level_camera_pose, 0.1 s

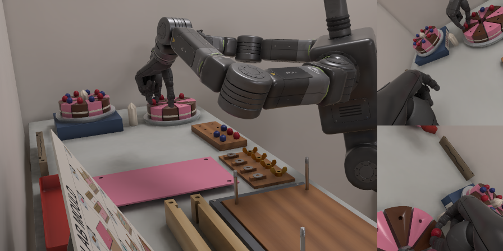R -152 401 1733, 0 100 0, -67 0 -74, 6, tips 16 31 124, 16 59 125, 7 45 63, -10 43 56, -22 41 51. L -103 325 1395, 0 100 0, 67 0 -74, 53, tips 15 -1 124, 15 -93 125, 6 -44 74, -10 -40 66, -21 -39 59. Base. Camera 1337, -2 28 96, 100 7 0
R462600683500600500433500426006t500500500i500500500m500500500r500500500l500500500 L474581599500600500567500426053t500500500i500500500m500500500r500500500l500500500 B500500500

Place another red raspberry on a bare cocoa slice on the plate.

R462601683500600500433500426000t500503499i500497499m500499500l501500501 Lt500501500r500500499
